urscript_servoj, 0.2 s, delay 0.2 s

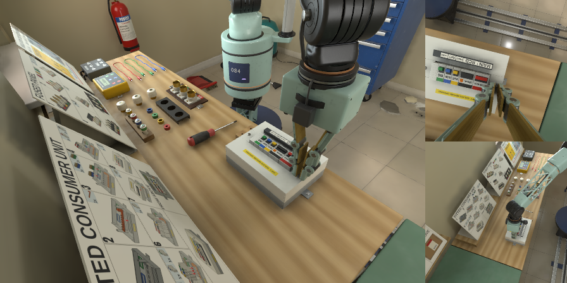R joints -29 51 71 0 57 49, 872 458 92, 1 0 -100, 35 94 1, 7. Torso joints 41. Base. Camera 1275 465 534, -63 -39 -67, -44 89 -10
servoj([-0.4992, 0.8910, 1.2415, -0.0026, 1.0004, 0.8620])
rq_move(245)
set_torso([0.041])
set_base([0.000, 0.000, 0.0000])

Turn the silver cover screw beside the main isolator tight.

servoj([-0.5049, 0.8958, 1.2292, -0.0073, 1.0153, 0.5150])
rq_move(235)
set_base([0.000, 0.000, 0.0002])
